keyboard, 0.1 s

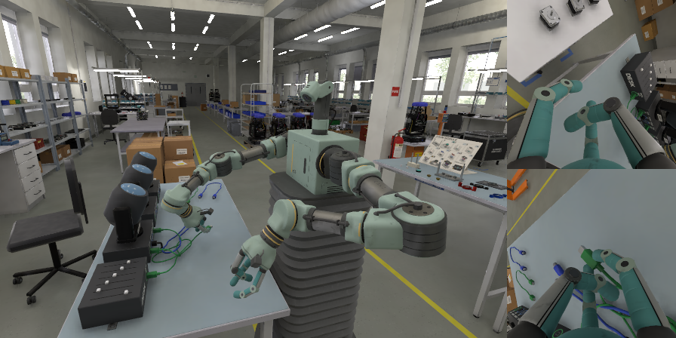R -205 579 1018, 37 76 53, -44 65 -62, 22, tips 0 29 102, 14 2 149, -14 2 149. L -49 488 563, -61 77 -18, -74 -64 -21, 35, tips 0 -28 102, 21 -12 147, -21 -13 147. Base. Camera 1505, 0 29 96, 100 -1 0

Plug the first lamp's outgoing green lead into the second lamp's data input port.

R> a8 w8 q6 x15
